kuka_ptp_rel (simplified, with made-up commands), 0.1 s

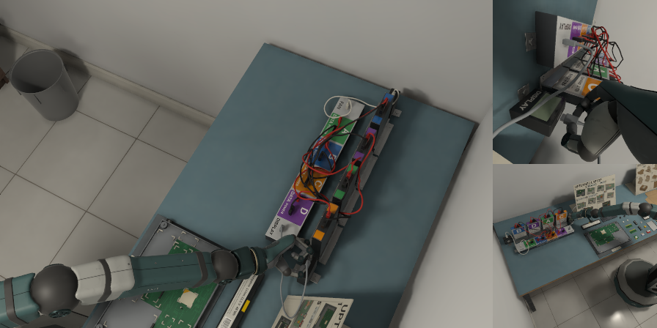R joints -5 84 40 -12 -69, 921 47 90, 70 -50 -51, 60 80 4, 4, tips 18 33 106, 18 60 109, 6 45 64. Torso joints 689. Base. Camera 786 -323 1431, 2 45 -89, 98 -20 -7

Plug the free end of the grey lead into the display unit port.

PTP_REL {A1 0.00, A2 0.21, A3 -0.23, A4 0.01, A5 0.00}
GRIP(0.0)
